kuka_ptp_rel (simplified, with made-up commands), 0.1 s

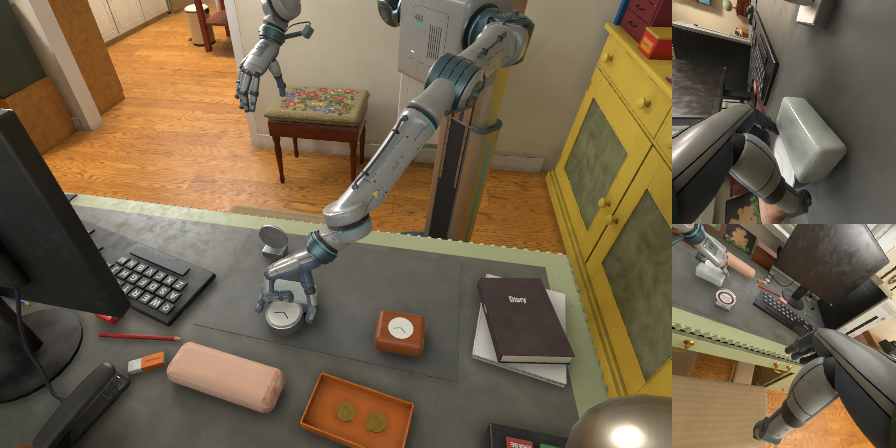R joints 156 -1 13 104 11 -19 -11, 580 -69 982, 0 0 -100, 93 37 0, 93, tips 15 -10 122, 21 103 119, 4 105 123, -13 105 119, -28 101 98. L joints 95 23 11 37 48 -20 -115, 779 399 783, 42 44 -80, -72 69 0, 54, tips 15 3 122, 15 -98 120, 6 -36 86, -9 -31 78, -18 -32 70. Torso joints 747. Camera 912 853 1410, -37 -65 -66, -86 51 -3

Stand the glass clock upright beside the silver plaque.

L: PTP_REL {A1 -0.11, A2 -0.04, A3 0.00, A4 -0.14, A5 0.01, A6 -0.03, A7 0.06}
L: GRIP(51.3)
L: SET_thumb({thumb_x 0.3, thumb_y -6.3, thumb_z 0.1})
